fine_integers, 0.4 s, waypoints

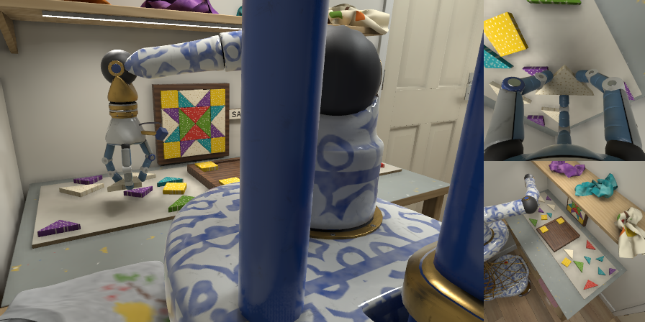R 518 165 71, 1 0 -100, -30 95 0, 42, tips 0 -29 147, 25 14 146, -26 14 146. Base. Camera -238 275 339, 84 -45 -29, -47 -88 2
51831,16472,7137,-4833,30976,-33,4242,0,-2911,14655,2535,1431,14649,-2564,1441,14638,0,0,0

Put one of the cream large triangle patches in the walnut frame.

54581,1113,7119,-12104,28993,-47,2753,0,-2609,14563,2066,1180,14495,-2107,1195,14489,3,8,0
